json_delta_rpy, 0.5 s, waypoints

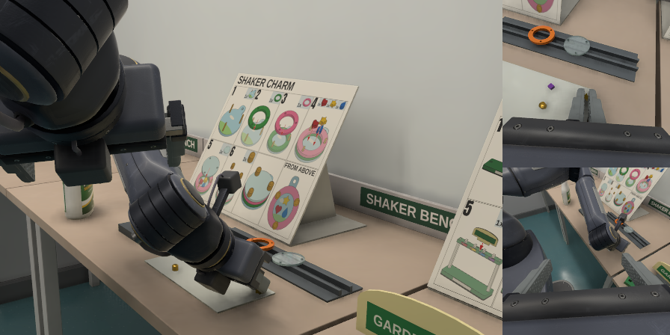R 279 -93 266, 25 82 -51, 96 -25 8, 110. L 523 115 21, 67 34 -65, 45 -89 0, 6. Camera 200 -570 370, 40 89 -23, 91 -41 1

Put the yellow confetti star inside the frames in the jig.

{"left": {"position": {"x": 0.1, "y": -0.5, "z": 23.8}, "grip": 0.06}}
